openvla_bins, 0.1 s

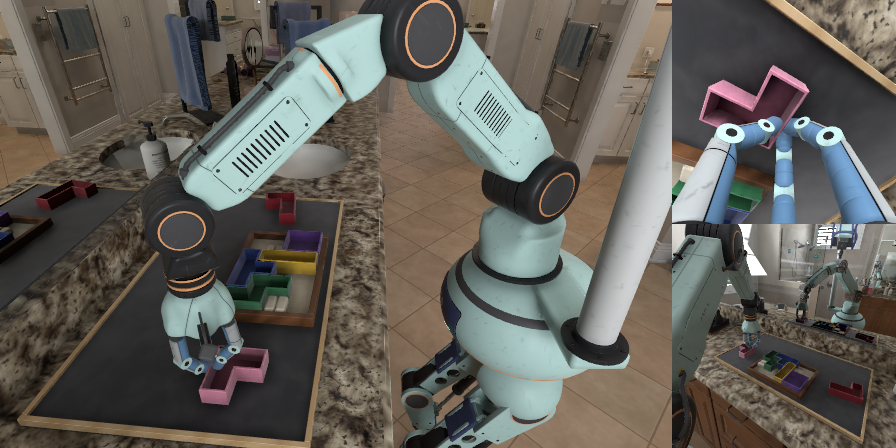R -189 204 567, -2 85 52, -100 -6 6, 0, tips 0 -10 146, 5 3 146, -6 3 145. Base. Camera 1421, 2 -85 -53

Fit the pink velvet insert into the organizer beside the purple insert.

128 128 128 128 128 128 68 128 128 128 128 128 128 128 128 128 128 128 128
